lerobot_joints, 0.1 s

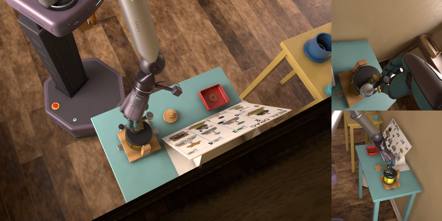R joints -2 43 -13 102 -50 36 118, 528 -173 1001, 1 -1 -100, 12 -99 1, 18, tips 14 29 124, 23 61 125, 6 62 125, -10 43 56, -22 42 51. Torso joints 819. Base. Camera 686 -431 1891, -10 36 -93, 83 55 12
{"j1.pos": -2.1, "j2.pos": 43.3, "j3.pos": -13.3, "j4.pos": 102.1, "j5.pos": -50.4, "j6.pos": 36.0, "j7.pos": 118.3, "grip.pos": 18, "thumb_x.pos": 13.9, "thumb_y.pos": 28.6, "thumb_z.pos": 123.9, "index_x.pos": 23.1, "index_y.pos": 60.6, "index_z.pos": 124.6, "middle_x.pos": 5.6, "middle_y.pos": 61.7, "middle_z.pos": 124.9, "ring_x.pos": -9.9, "ring_y.pos": 42.9, "ring_z.pos": 55.9, "little_x.pos": -21.8, "little_y.pos": 41.7, "little_z.pos": 50.9, "t1.pos": 819.3, "forward.pos": 0.0, "left.pos": 0.0, "turn_left.pos": 0.0}

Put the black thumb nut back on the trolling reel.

{"j1.pos": 0.4, "j2.pos": 50.5, "j3.pos": -10.7, "j4.pos": 85.5, "j5.pos": -29.0, "j6.pos": 62.3, "j7.pos": 129.6, "grip.pos": 2, "thumb_x.pos": 16.5, "thumb_y.pos": 48.0, "thumb_z.pos": 117.9, "index_x.pos": 21.7, "index_y.pos": 52.0, "index_z.pos": 121.5, "middle_x.pos": 6.2, "middle_y.pos": 54.6, "middle_z.pos": 121.8, "ring_x.pos": -10.1, "ring_y.pos": 43.2, "ring_z.pos": 55.8, "little_x.pos": -21.1, "little_y.pos": 40.9, "little_z.pos": 51.5, "t1.pos": 819.5, "forward.pos": 0.3, "left.pos": -0.1, "turn_left.pos": 0.0}
